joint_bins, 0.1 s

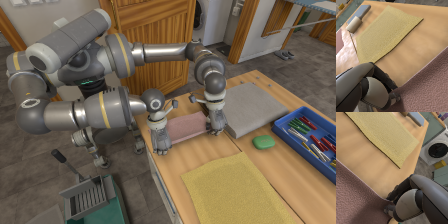R joints 144 -8 -94 75 -101 87 -92, 693 188 26, -24 1 -97, 97 -7 -24, 1, tips 12 31 104, 18 46 106, 2 44 105, -11 45 103, -25 46 93. L joints -46 106 97 100 83 -77 23, 707 382 25, -25 2 -97, -97 7 25, 2, tips 13 -31 104, 17 -46 106, 3 -45 105, -11 -45 103, -25 -45 93. Torso joints 66. Camera 982 64 563, -60 30 -74, 44 90 0

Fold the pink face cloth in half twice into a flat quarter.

128 128 128 128 128 128 128 94 128 126 127 128 130 127 128 128 126 128 127 127 128 125 128 128 128 128 128 128 128 128 93 128 130 127 128 126 128 129 123 128 129 130 127 129 125 128 128
